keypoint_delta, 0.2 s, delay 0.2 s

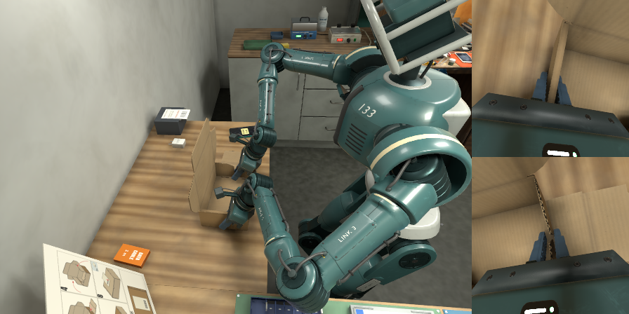R -31 778 819, -50 86 8, 15 0 99, 17. L -67 774 598, -51 85 7, 16 1 99, 15. Base. Camera 798, -3 65 76, 100 4 0

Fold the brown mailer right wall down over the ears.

R502489500497498493499498506 L501503500497498500497498500 B500500500
